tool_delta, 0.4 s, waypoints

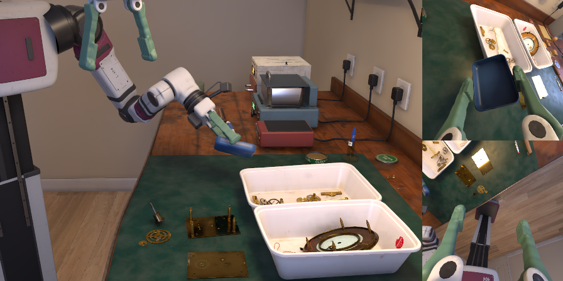R -145 109 658, 0 100 0, -70 0 -72, 100. L 51 369 960, 65 62 -44, 0 -58 -81, 76. Camera 488, 0 36 93, 100 0 0

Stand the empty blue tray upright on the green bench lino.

R500500500500500500500 L444441449505508550494
